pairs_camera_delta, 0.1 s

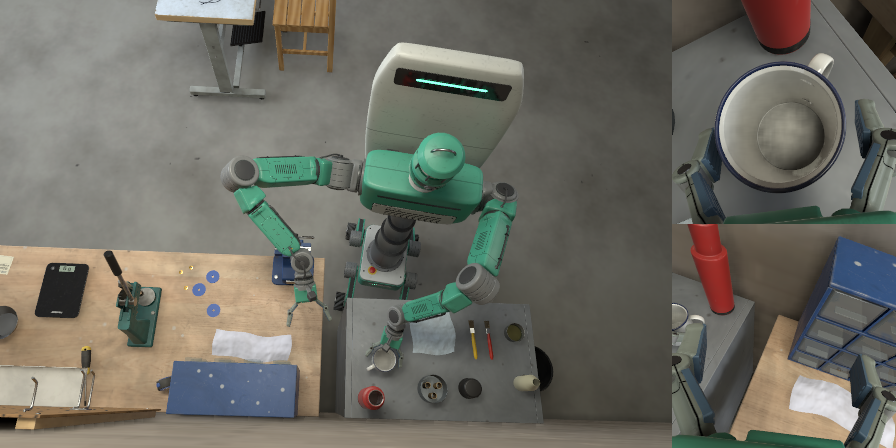R -89 330 1554, 11 98 17, -99 12 -9, 116. L 179 514 1757, -24 88 41, -95 -30 7, 110. Base. Camera 1865, 4 -36 -93

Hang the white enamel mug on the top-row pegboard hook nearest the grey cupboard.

R: position x=+0 y=+0 z=+0 | L: position x=-1 y=+5 z=+6 rotation rx=-0.1 ry=-0.1 rz=+0.1 | base forward=+0 left=+0 turn_left=+0.0
